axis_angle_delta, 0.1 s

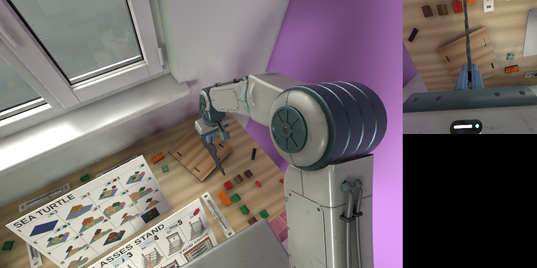R 160 545 232, -3 0 -100, -100 -3 3, 6. Base. Head 63 57. Camera -45 213 870, 24 48 -84, 89 -45 0

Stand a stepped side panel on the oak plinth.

position: -3.6 2.5 -2.9; rotation: 0.03 0.06 1.00 7.5; gripper: 0.0
base: 0.0 0.0 0.0
